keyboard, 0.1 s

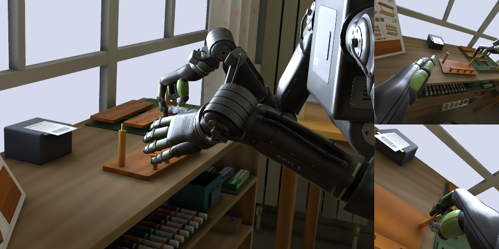R -20 372 1506, -7 100 2, -89 -7 45, 7, tips 14 34 124, 23 56 126, 6 56 125, -10 43 56, -22 42 51. L 50 311 1044, 35 58 74, 92 -7 -38, 29, tips 56 -104 74, 27 -143 97, 4 -153 102, -18 -145 97, -39 -122 87. Base. Camera 469, 2 26 97, 100 -6 0

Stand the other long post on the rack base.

R> r1 e3 x7
